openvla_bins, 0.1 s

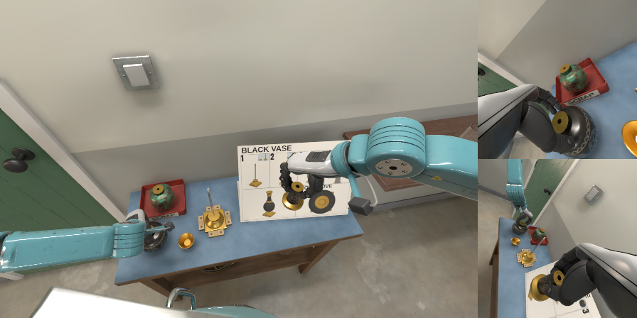R 134 72 479, 0 66 75, -78 -47 41, 21, tips 15 28 124, 22 64 125, 5 63 126. L -295 234 665, 1 65 76, 59 61 -53, 56, tips 15 -12 124, 24 -82 125, 6 -82 125. Base. Camera 1493, 0 -66 -76

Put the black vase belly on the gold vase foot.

128 128 128 128 128 128 15 128 128 128 128 128 128 128 128 128 128 128 128 128 128 128 123 128 126 128 128 130 128 128 130 128 128 128 128
